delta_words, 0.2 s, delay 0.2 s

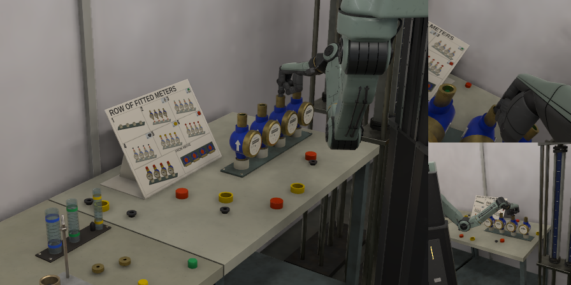R 247 739 2350, -31 94 17, -65 -34 68, 0, tips 27 52 97, 23 58 149, 8 52 90, -13 48 80. Base. Camera 941, 0 37 93, 100 0 0

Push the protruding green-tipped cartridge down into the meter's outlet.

R up 26 away 1 tipaway 0t500500500i500501500m500500500r500500500 B500500500
